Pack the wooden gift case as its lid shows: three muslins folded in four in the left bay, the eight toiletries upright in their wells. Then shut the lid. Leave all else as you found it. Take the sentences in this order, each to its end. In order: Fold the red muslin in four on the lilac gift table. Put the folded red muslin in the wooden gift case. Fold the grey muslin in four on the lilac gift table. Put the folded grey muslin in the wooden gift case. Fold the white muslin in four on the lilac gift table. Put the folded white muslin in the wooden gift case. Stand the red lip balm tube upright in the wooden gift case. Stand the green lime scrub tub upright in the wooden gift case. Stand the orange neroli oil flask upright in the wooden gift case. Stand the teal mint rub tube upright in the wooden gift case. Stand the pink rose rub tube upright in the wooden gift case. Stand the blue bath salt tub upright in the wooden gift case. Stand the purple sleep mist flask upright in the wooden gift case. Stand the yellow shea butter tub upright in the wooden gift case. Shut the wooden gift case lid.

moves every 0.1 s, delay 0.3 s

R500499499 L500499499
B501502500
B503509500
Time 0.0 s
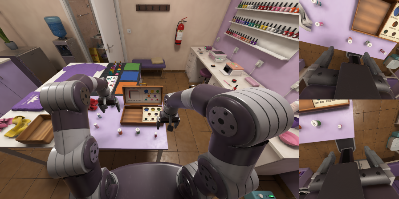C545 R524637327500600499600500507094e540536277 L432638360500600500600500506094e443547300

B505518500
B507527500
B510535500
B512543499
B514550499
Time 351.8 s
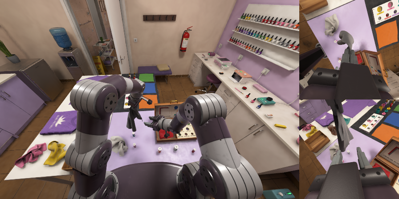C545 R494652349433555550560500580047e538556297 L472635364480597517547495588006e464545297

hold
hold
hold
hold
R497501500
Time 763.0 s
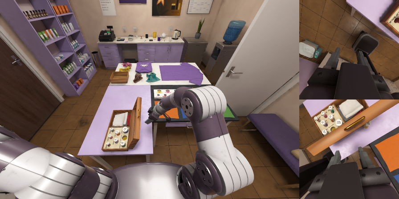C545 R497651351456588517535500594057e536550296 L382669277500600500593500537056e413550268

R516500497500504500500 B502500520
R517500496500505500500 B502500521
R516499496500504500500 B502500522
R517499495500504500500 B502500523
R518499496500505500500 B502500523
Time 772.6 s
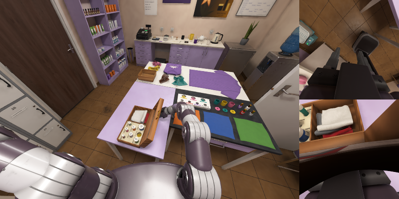C545 R515702398433572520528500596039e551613337 L382668277500600500593500537056e413549268

R518489494499501500500
R518486493499502499500
R519481489499502497500
R519476487499503497500
R518472484498503497500
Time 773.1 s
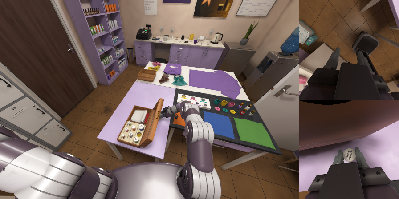C545 R523698395434573520530500595039e555607336 L382668277500600500593500537056e413549268

R516470481498503497500
R512469480499503497500
R509469480499503497500
R504470482498503497500
R500472483497504496500
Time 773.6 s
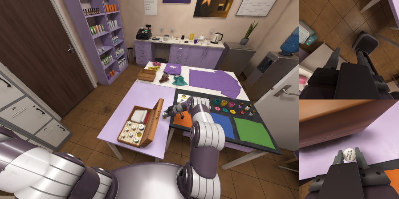C545 R532683387440577523536500593039e559588329 L382668277500600499593500537056e413549268

R498473482497506496500
R496472480497507497500
R496472479497506497500
R496472478497506496500
R496473477497507496500
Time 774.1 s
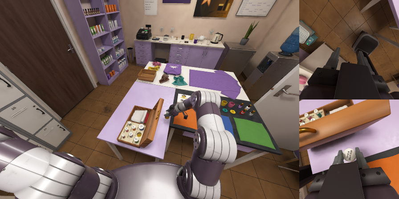C545 R533668377448582526546501589039e555570317 L382668277500600499593500537056e413549268

R495473476497507496500e490470474
R495474476497506496500e490471474 Le497498501
R495475477498506496500
R495477477498506496500
R496477478497507497500
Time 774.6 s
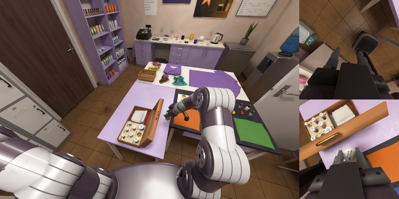C545 R530656365458587528557501582039e550555303 L382670277500600499593500537056e412550269

R494478478497508497500
R491479479497510498500
R485480480497511498500
R480480482497511498500
R476482485498512499500
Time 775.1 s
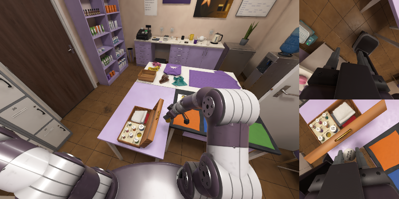C545 R526643352470590530570500571039e545544287 L382670277500600500593500537056e412550269

R474485487498512499500
R476490492498512499500
R478495498499512500500
R478498501499512501500
R478499502500512501500
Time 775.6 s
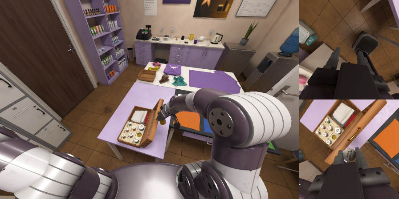C545 R515636345480592532583499555039e541537277 L382670277500600500593500537056e412550269

R479500503500512501500
R479501503500512501500
R479501503500512501500
R480501502500512501500
R481501502501512501500
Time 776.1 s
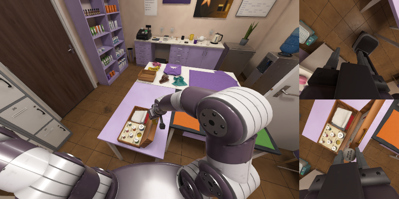C545 R502636347488593535595500532039e536538280 L382670277500600500593500537056e412550269

R482502502501512501500
R482505502502512501500
R482509502504512500500
R481513502505512500500
R481517502505511501500
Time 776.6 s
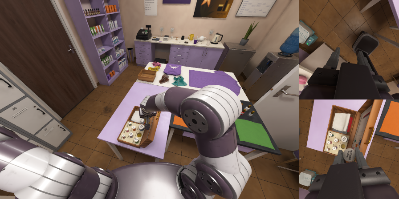C545 R491638348497592540599499510039e528541284 L382670277500600500593500537056e412550269

R483520502504511501500
R484522501504512501500
R486523501505512500500
R488523501505511500500
R491523500504511501500
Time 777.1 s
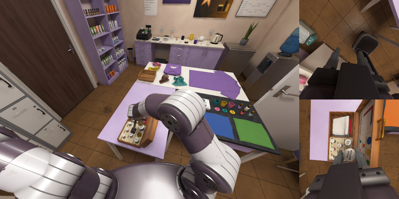C545 R482648349506588547599499490039e516550289 L382670277500600500593500537056e413550268

R494522499505511501500
R496521499506511499500
R498521498506511498500
R499522497506510498500
R499522498506510498500
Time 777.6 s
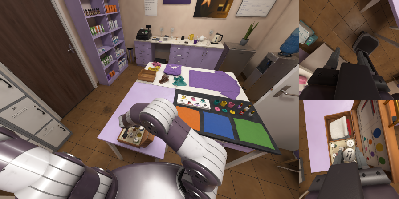C545 R477660350518583553595500469039e504561293 L382670277500600500593500537056e413550268

R500523498506510497500
R501523498506510497500
R502525499505509498500
R503527499504507499500
R504528499503505499500
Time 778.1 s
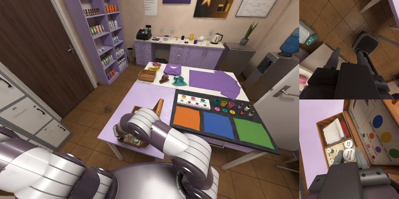C545 R476673349533575557587499450039e493576295 L382670277500600500593500537056e413550268

R504527499502503499500
R504521500
R504514500
R503507499
R501501499500500500500
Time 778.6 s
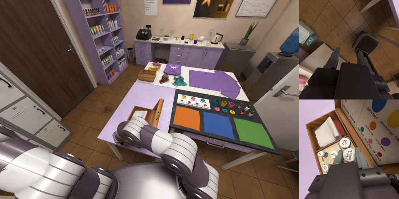C545 R477689349540572557582500443039e487590297 L382670277500600500593500537056e413550268

hold
hold
hold
R502500499
R502502499
R502504499
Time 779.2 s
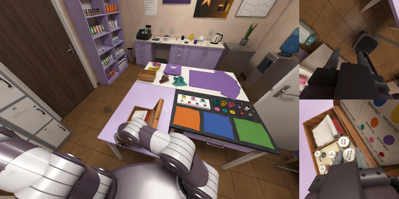C545 R478690349540572557582500443039e487591297 L382670277500600500593500537056e413550268

R501505500
R501504500
R501504499
R501504499
R501504499
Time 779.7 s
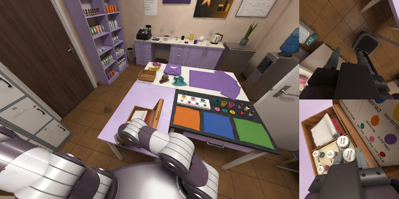C545 R478692350540572557582500443039e487593298 L382670277500600500593500537056e413550268

R501504499
R501504499
R501504500
R501504500
R501504499
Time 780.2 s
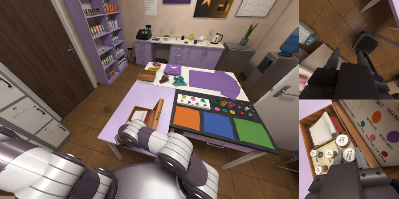C545 R478695349540572557582500443039e486595298 L382670277500600500593500537056e413550268

R501505499
R501504499
R501504499
R501504499
R501504499
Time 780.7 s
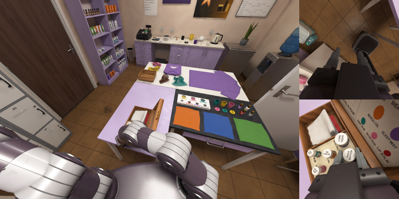C545 R478698349540572557582500443039e486598298 L382670277500600500593500537056e413550268

R500503499
R501499499
hold
hold
hold
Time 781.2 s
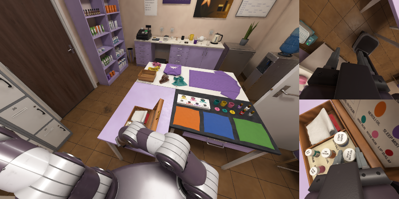C545 R478699350540571557582500443039e485599298 L382670277500600500593500537056e413550269

hold
hold
R500499499500500500510
R500499499500500500508
hold
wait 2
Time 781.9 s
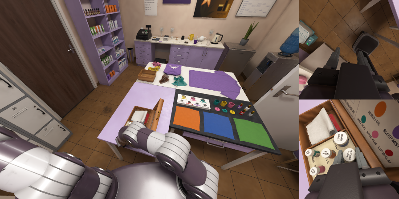C545 R478699349540572557582500443048e485599298 L382670277500600500593500537056e413550268

hold
R501499500
R501497500
R501495500
R501491499
R501486499
R501481500
R501479499
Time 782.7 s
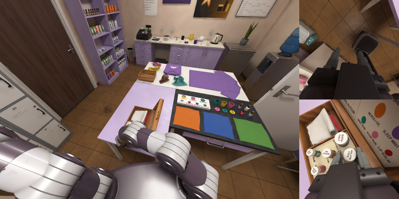C545 R478697349540572557582500443047e486597298 L382670277500600500593500537056e413550268

R499476498497497502500
R497472496495493503500
R495468493493491504500
R494465491492490504500
R494464491492490504500
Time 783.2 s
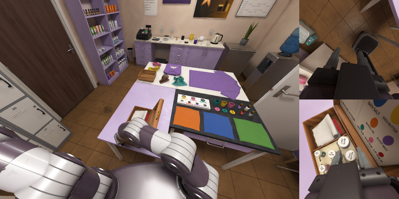C545 R477685349535575556585500447047e490585296 L382670277500600500593500537056e413550268

R494465492492490504500
R497467494492489503500
R502470496493489502503
R508471496493489501500
R514471496492489501500
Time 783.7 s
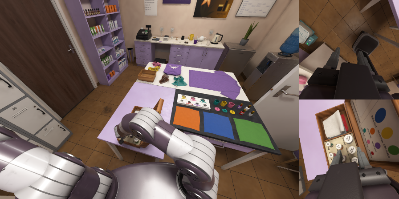C545 R474666344518585550594500466047e501565292 L382670277500600500593500537056e413550269

R520471494492489501500
R524473493493488501500
R527477492493488500500
R529482492493489500503
R530488492493490500500
